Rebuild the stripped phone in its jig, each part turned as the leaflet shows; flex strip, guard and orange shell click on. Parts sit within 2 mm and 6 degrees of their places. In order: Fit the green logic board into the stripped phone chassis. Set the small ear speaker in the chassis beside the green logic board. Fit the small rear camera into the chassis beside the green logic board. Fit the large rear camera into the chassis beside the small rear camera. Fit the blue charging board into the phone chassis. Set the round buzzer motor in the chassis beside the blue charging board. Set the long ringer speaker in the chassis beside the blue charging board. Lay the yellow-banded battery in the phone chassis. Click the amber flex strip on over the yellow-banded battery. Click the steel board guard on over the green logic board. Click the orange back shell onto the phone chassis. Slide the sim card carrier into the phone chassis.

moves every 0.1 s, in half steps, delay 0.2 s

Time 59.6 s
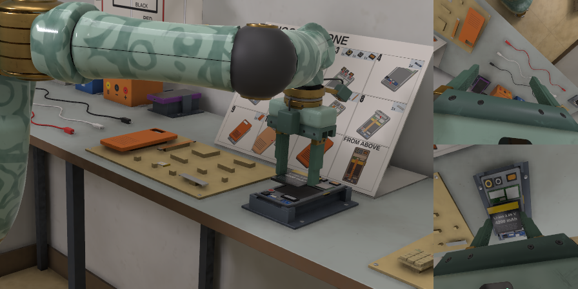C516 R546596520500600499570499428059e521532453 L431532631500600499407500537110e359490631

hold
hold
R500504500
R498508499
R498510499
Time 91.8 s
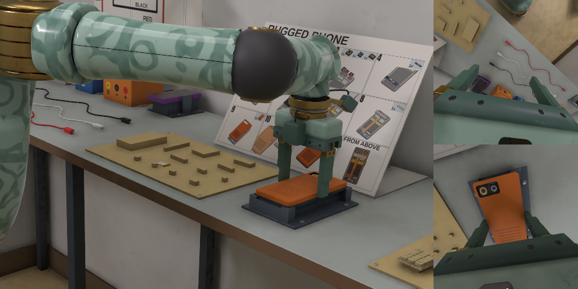C516 R548599521500600499570499428084e522533455 L431532632500600499407500537110e359490631

R498500499
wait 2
R499498497
R500488500
R497478503500498500500
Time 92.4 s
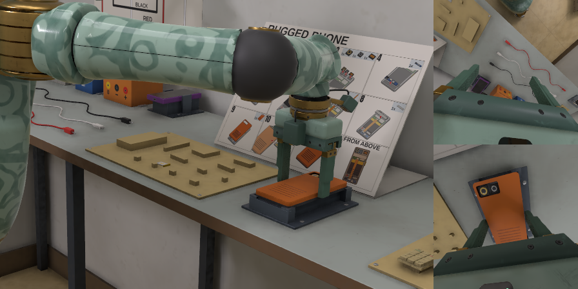C516 R548599521500600499570499428079e522533455 L431532632500600499407500537110e359490631

R484472513501488498500
R464474524501474498500
R442482541498458499500
R423490554498446499460
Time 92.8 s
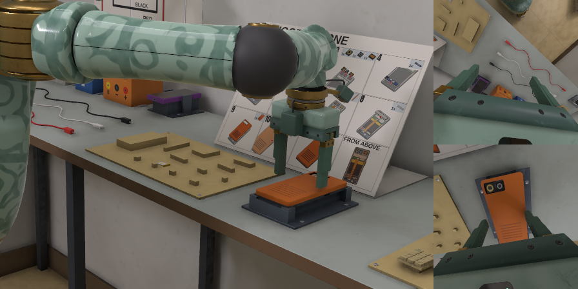C516 R545594524501600499576499435079e522531455 L431532632500600499407500537110e359490631

R414496561498440499460
R407498565498438499460
R407500567497438501479
R407500567497440501500
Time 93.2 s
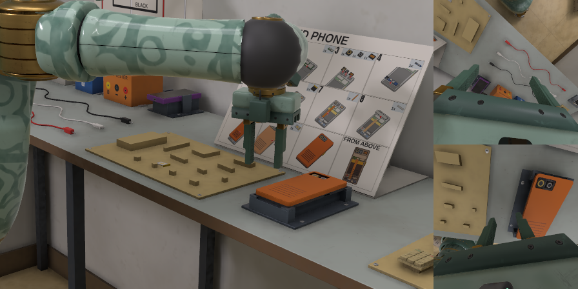C516 R527593537502600498596498473035e525530465 L431532632500600499407500537110e359490631

R407498567497440501500
R405498566499438502500
R405504566499438502500
R408510563497440501500
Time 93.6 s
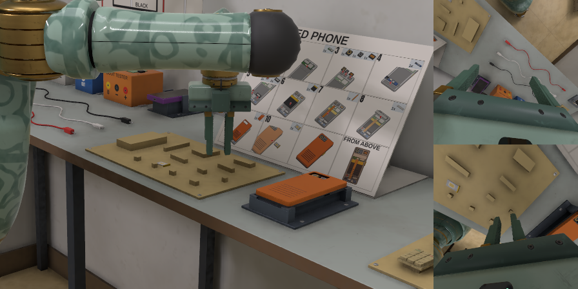C516 R507593551502600497598498518022e525529483 L431532632500600499407500537110e359490631

R426522553497440501500
R444532541497442501500
R467536523499452502500
R485532511500466500500
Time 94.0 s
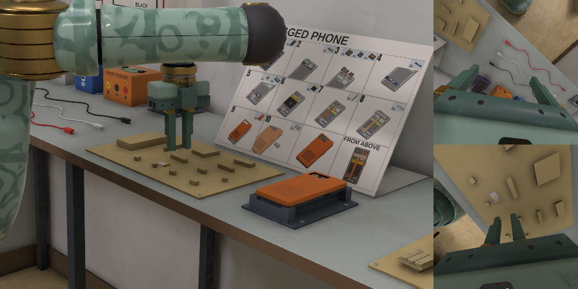C516 R490598563503600496580500560022e522530502 L431532632500600499407500537110e359490631

R495518502500484500500
R498506499
R501500498502500501500
hold
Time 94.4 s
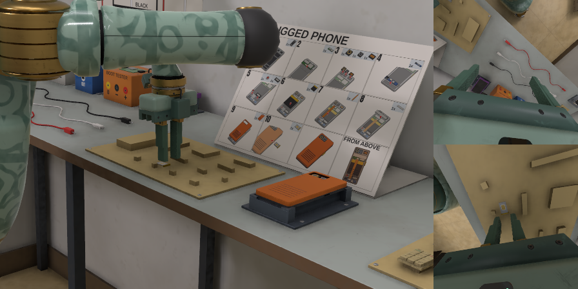C516 R488602564503600496570501572022e521532505 L431532632500600499407500537110e359490631

hold
R498510499
R498518499
R500516500
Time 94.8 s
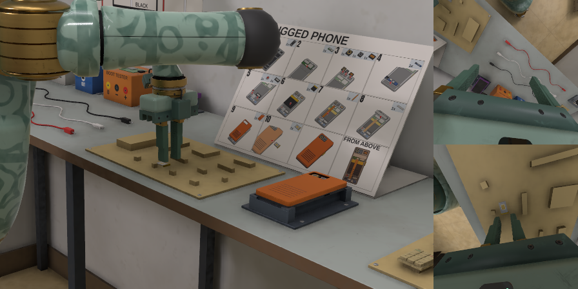C516 R488603564503600497570500572022e521532504 L431532632500600499407500537110e359490631

R500510500
hold
hold
R500500500
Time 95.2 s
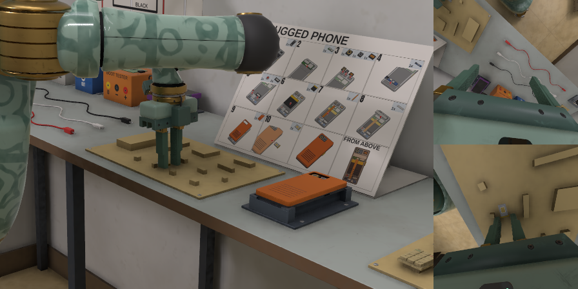C516 R488606564503600497570500572022e521534504 L431532632500600499407500537110e359490631

hold
R498500499500500500493
hold
hold
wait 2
